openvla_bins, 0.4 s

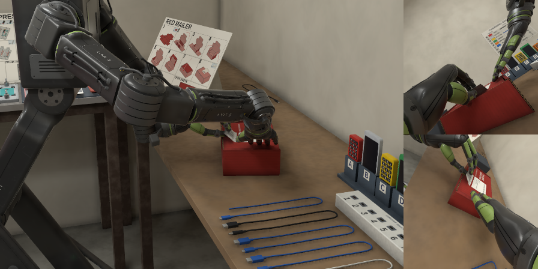R 128 78 1540, 1 93 38, 16 -37 91, 30, tips 55 104 74, 27 144 97, 5 153 102, -18 145 98, -40 123 85. L 65 -13 1675, 89 43 16, -46 83 31, 2, tips 16 -38 124, 21 -55 125, 4 -55 125, -13 -56 121, -28 -58 109. Base. Camera 1471, -1 -94 -35

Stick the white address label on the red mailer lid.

128 128 128 128 128 128 41 128 128 128 128 128 128 128 128 128 128 128 128 128 128 128 128 128 128 128 128 128 1 128 127 128 128 129 128 128 128 129 128 128 128 128 128 128 128 128 128
